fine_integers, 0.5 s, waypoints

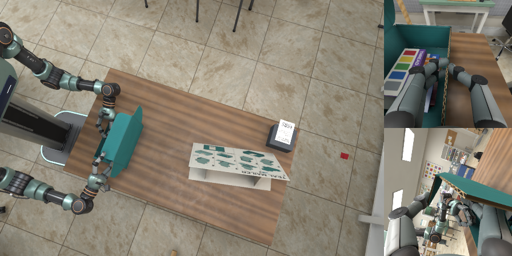R 568 -101 199, 22 97 6, 38 -3 -93, 58, tips 0 -42 146, 12 33 147, -12 33 147. L 456 11 60, -3 -87 -49, -100 5 -3, 0, tips 0 7 145, 12 -7 146, -12 -7 145. Base. Camera 967 -157 1327, -6 24 -97, 97 24 -1
56766,-10112,19882,-15253,-1221,-4825,5779,0,-4192,14597,1152,3256,14704,-1151,3338,14664,45592,1144,6003,15191,-16253,9299,0,0,651,14456,1151,-680,14616,-1152,-674,14546,0,0,0

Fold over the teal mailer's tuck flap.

57086,-10445,19209,-15292,-1389,-4736,0,0,-934,13713,1151,919,14036,-1152,1062,14063,45533,1231,5025,15288,-16288,9104,0,0,-2387,12429,1152,1813,13248,-1151,1541,13350,-2,-2,3
